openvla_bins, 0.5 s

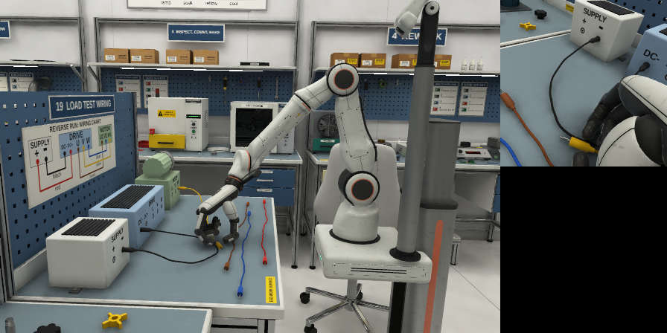R -94 244 1170, 13 98 -16, -92 6 -40, 8, tips 25 45 154, 25 88 157, 9 62 105, -14 57 94, -30 55 85. Base. Camera 467, 2 -98 -19

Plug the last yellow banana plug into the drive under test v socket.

136 136 133 129 116 126 17 128 128 128 128 128 128 128 128 128 128 128 128 128 128 128 128 128 128
